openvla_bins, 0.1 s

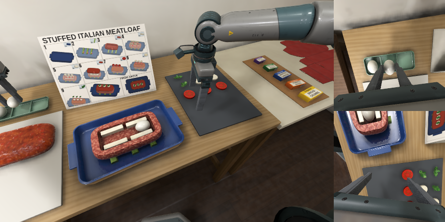R 117 -66 642, 0 65 76, -8 -76 64, 128. L -651 -43 667, 0 64 77, 92 -30 25, 40. Base. Head -9 49. Camera 545, 0 -65 -76

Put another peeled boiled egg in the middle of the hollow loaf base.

128 128 128 128 128 128 255 137 126 121 128 133 133 76 128 128 128 128 128
